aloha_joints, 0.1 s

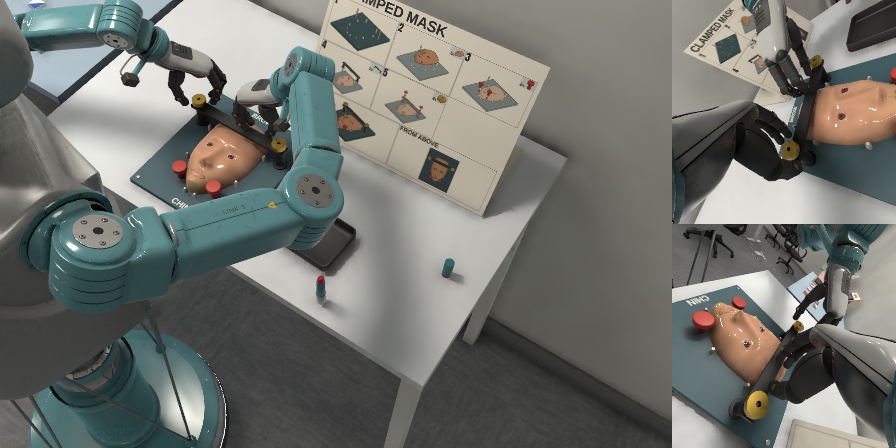R joints 73 16 -76 70 98 -68 -59, 485 -1 77, 0 -1 -100, -24 97 0, 30, tips 15 28 123, 24 73 125, 6 73 125. L joints 37 40 -46 120 37 -75 26, 449 137 78, 0 0 -100, -86 52 0, 38, tips 15 -20 125, 24 -73 125, 6 -73 125. Torso joints 350. Base. Camera -47 -733 1154, 38 38 -84, 72 -69 2
[0.654, 0.690, -0.797, 2.099, 0.643, -1.308, 0.446, 0.39, 0.015, -0.020, 0.125, 0.024, -0.073, 0.125, 0.006, -0.073, 0.125, 1.267, 0.284, -1.333, 1.219, 1.715, -1.182, -1.037, 0.32, 0.015, 0.028, 0.123, 0.024, 0.073, 0.125, 0.006, 0.073, 0.125, 0.350, 0.000, 0.000, 0.000]

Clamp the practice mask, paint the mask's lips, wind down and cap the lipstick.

[0.654, 0.690, -0.797, 2.099, 0.643, -1.309, 0.446, 0.39, 0.014, -0.020, 0.125, 0.024, -0.073, 0.125, 0.006, -0.073, 0.125, 1.274, 0.276, -1.307, 1.118, 1.742, -1.224, -1.132, 0.38, 0.015, 0.021, 0.124, 0.024, 0.073, 0.125, 0.006, 0.073, 0.125, 0.350, 0.000, 0.000, 0.000]
